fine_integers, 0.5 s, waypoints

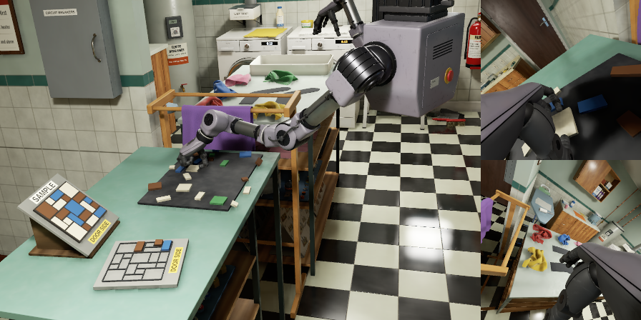R 611 -426 402, 0 0 -100, 100 0 0, 96, tips 15 -12 123, 26 105 124, 5 106 125, -16 106 122, -40 102 103. L 694 319 11, 0 0 -100, -80 -60 0, 26, tips 15 -17 109, 23 -72 109, 5 -43 70, -11 -40 62, -27 -38 56. Base. Camera -705 1423 783, 66 -64 -39, -72 -70 -7
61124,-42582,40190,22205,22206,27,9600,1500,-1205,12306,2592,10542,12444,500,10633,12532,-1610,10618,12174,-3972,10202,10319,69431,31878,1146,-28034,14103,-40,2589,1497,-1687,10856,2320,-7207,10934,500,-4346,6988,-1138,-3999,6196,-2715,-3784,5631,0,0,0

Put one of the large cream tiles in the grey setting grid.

61110,-42590,40178,22211,22207,24,9600,1499,-1201,12307,2591,10539,12445,500,10631,12533,-1610,10615,12175,-3972,10200,10320,68350,33672,3205,-28108,13986,-11,1075,1535,-2206,10776,2271,-6625,10807,500,-4393,6659,-1143,-4142,5955,-2714,-3835,5491,-5,6,-1
